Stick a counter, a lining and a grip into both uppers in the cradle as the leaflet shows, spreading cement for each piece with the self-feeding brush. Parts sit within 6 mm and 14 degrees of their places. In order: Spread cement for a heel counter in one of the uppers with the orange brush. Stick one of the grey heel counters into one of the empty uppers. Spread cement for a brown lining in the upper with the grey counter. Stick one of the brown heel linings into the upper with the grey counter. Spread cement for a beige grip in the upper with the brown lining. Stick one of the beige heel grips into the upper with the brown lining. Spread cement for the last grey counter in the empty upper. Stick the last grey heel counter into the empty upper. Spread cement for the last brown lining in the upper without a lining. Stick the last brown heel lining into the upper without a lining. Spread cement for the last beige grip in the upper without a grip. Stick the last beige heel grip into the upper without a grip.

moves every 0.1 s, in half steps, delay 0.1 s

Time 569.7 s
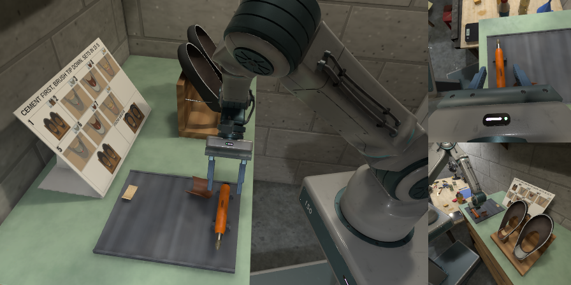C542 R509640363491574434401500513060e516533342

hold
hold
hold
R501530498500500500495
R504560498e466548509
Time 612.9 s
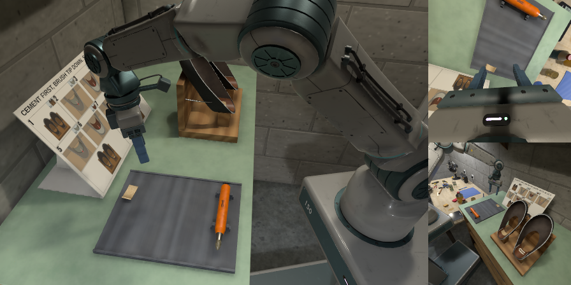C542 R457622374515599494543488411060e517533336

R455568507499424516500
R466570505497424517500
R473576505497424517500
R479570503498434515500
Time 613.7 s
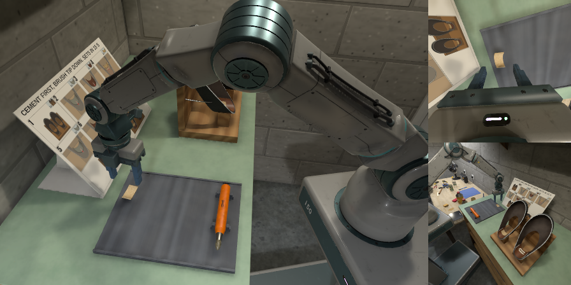C542 R446645376501600500596499473060e511540343

R499504502
hold
hold
hold
hold
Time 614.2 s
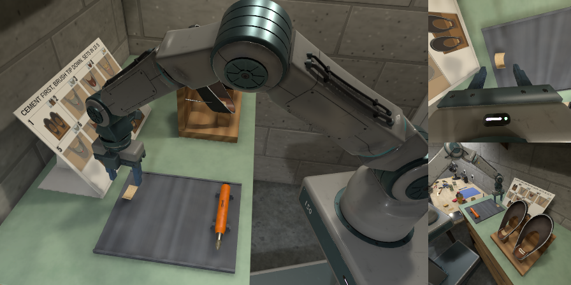C542 R446646376500600500597500475060e511540344

R499528502500500500479
R501554503e479532499
R501558503
R500542500
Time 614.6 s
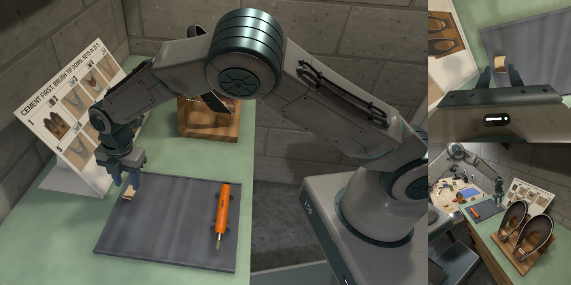C542 R445654376500600500597500475039e509543344

R500532500
R500528500
R500518500
R500508500
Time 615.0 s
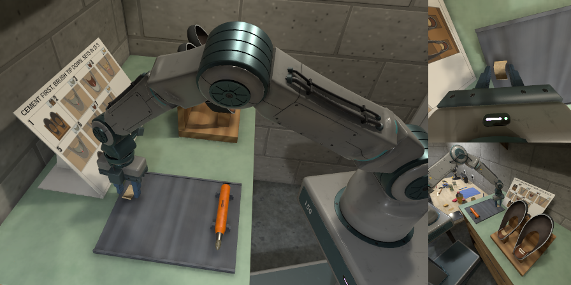C542 R445660376500600500597500475039e506548344

hold
R500502500
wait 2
R500502500500502500495
hold
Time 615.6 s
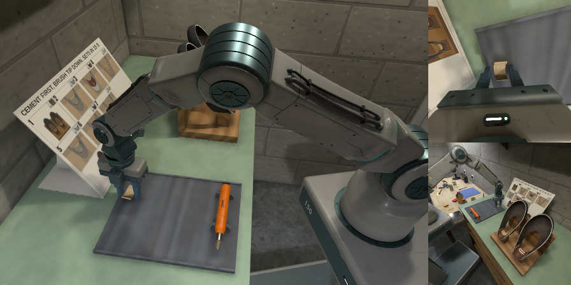C542 R445661376499600500597501475036e506548345

R500500500501500498495
hold
R500500500500500500495
hold
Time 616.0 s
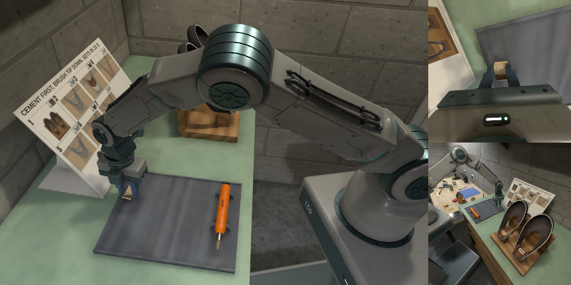C542 R445661376500600500597500475026e506549344

R500502500500500500495
R500502500
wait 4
R503456502
R511414505500504500500
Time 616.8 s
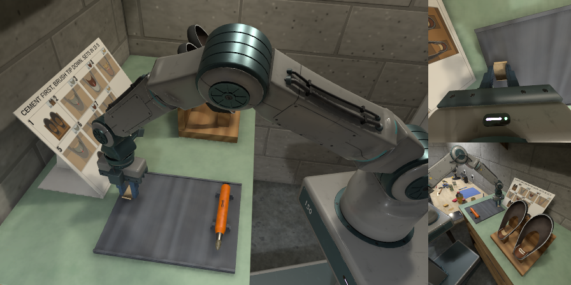C542 R445660376500600500597500474026e506549344

R538408519500522500500
R563432535498542499500
R580452546498554499500e543446496
R591462550500558500500
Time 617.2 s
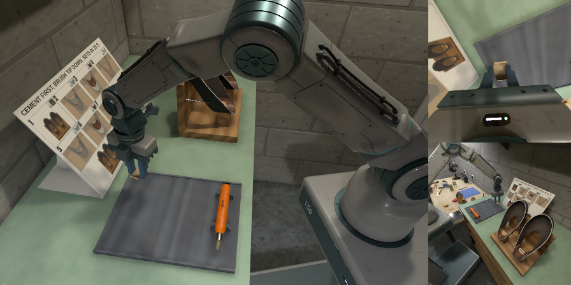C542 R457642383500600500587500450026e517533344

R594470550501558498500
R593470551501558498500
R591470550501558498500
R591470550501558498500e536466503
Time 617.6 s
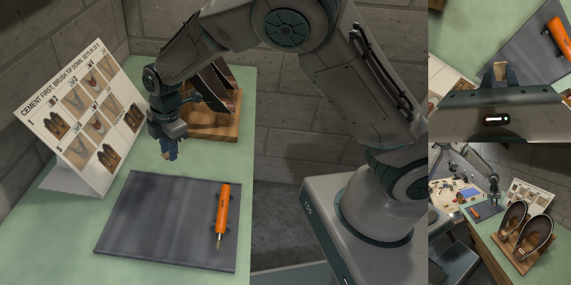C542 R475637392499600500562500422026e523526344

R593472551501558498500e531470503
R592472553500558500500e531474507
R588472560500560500500
R583474567501562498500
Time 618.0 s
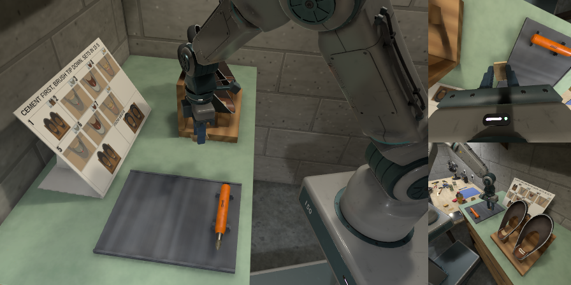C542 R495631403499600500523500403026e531518346

R576478574501564498500
R569482579500564500500
R561486588500564500500
R554490595501564498500e472526544
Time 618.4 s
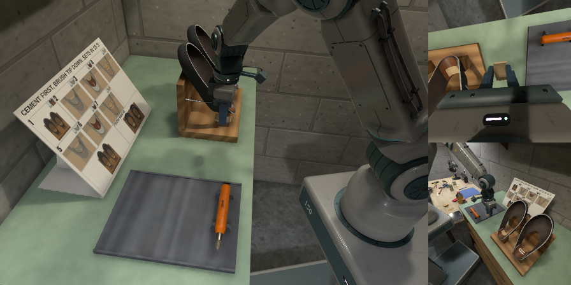C542 R510626419500600500476500403026e534517351

R543494600501562498500e464538553
R535498602500560500500e465544563
R528500605502560501500e468548570
R523502606502558501500e472552575
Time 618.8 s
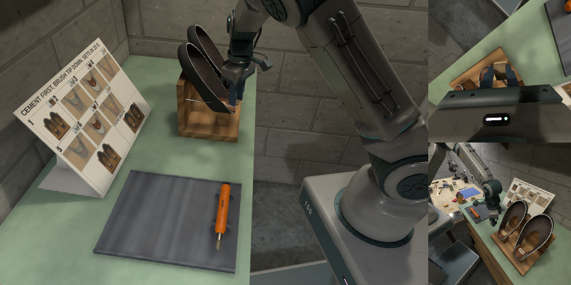C542 R519625441500600499435500424026e527524363

R520504607502558501500e479556579
R520504607500558500500e486560583
R518504606500558500500e492562585
R514506606502558501500e498566586
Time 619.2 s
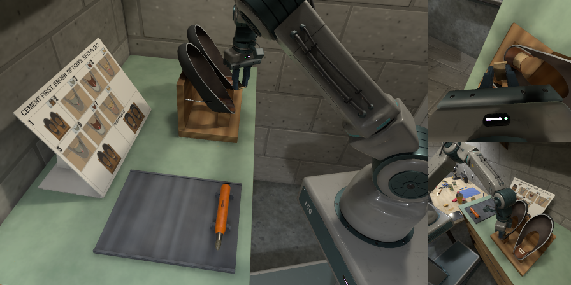C542 R524625467501600499407500464026e522539384

R502514605502558501500
R491520601502556501500
R483522579502546501500
R484516551502532501500
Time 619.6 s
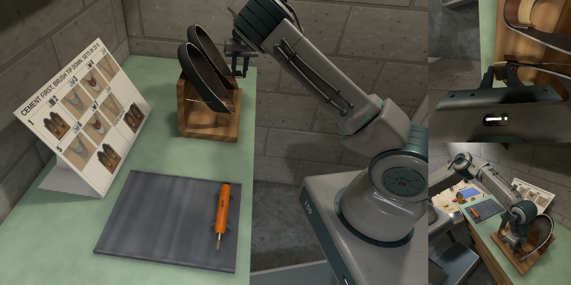C542 R524628486500600499400500500026e524551398

R487508528502518501500
R493504515502508501500
R496502507500504500500
hold
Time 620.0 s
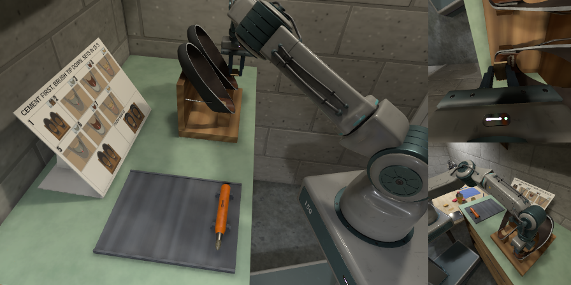C542 R522630492500600500401500512026e526558405

R500500500
hold
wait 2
R475522503
R455544505500502500500
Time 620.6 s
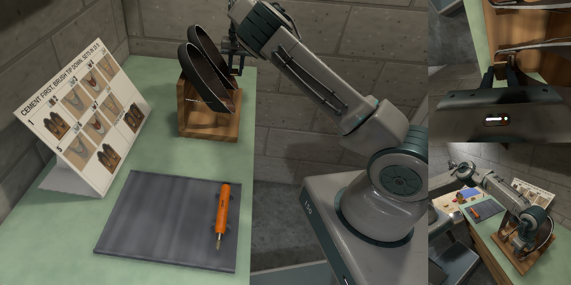C542 R521630492500600500401500513026e526560406

R462550504
R485538502
R497526501e493520500
R500520500
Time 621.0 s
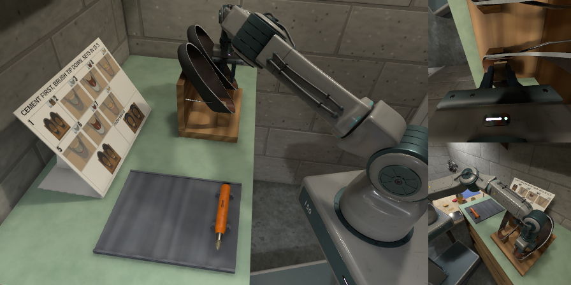C542 R515639493500600500401501514026e524565408

R498512499
hold
hold
R500502500
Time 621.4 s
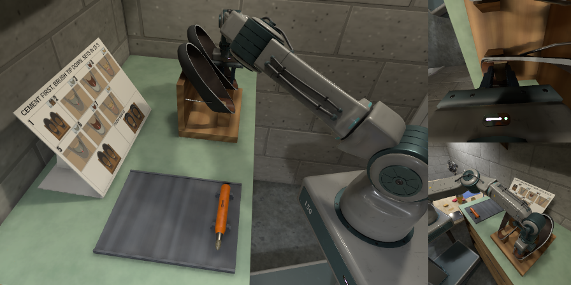C542 R515642493500600500401500514026e524567408

hold
hold
R500502500500500500520
hold
hold
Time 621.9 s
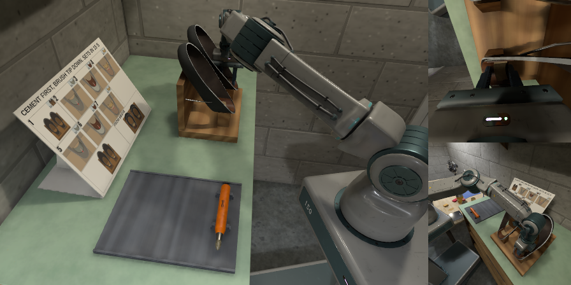C542 R514642493500600500401500513046e524567408

hold
R503486499
R506460499
R521436489
R549430474
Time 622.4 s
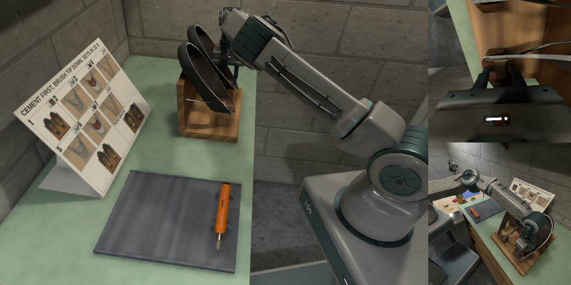C542 R515638493500600500401500514046e524565407

R569428470
R569420480e515440476
R561410496e522452491
R554406508
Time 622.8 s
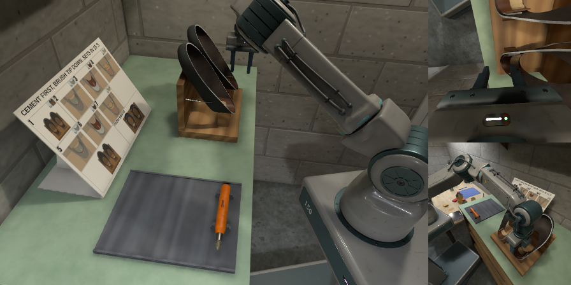C542 R527623488500600500401500514046e526551401

R545416512
R531438510
R517462506
R510478504
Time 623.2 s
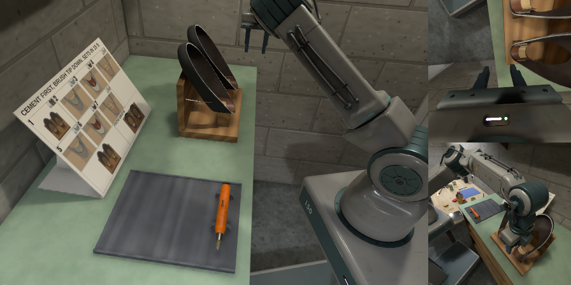C542 R537605490500600500401500514046e532544402

R506490501
R503496499
hold
hold
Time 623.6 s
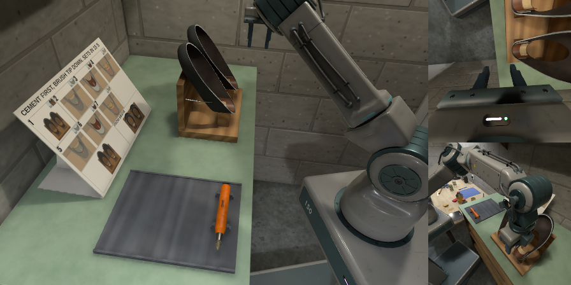C542 R538602490500600500401500514046e534543403

hold
hold
hold
hold
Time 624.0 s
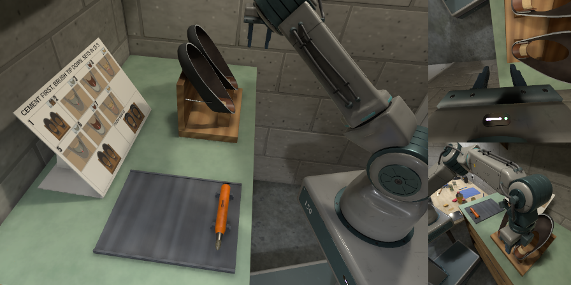C542 R538602490500600500401500514046e534543403

hold
hold
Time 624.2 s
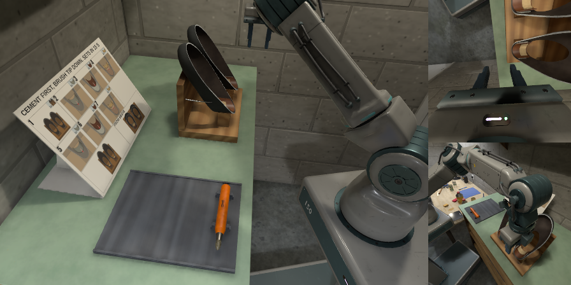C542 R538603490500600500401500514046e534543403

hold
hold
hold
hold
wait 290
done
